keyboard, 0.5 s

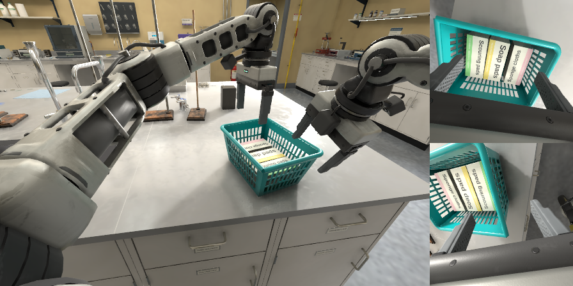R 215 224 344, -14 93 35, 34 38 -86, 86. L 99 183 479, 0 100 0, -36 0 93, 110. Camera 1331, 0 51 86, 100 0 0

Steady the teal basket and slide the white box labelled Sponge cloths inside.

R> d3 r22 s22 z24
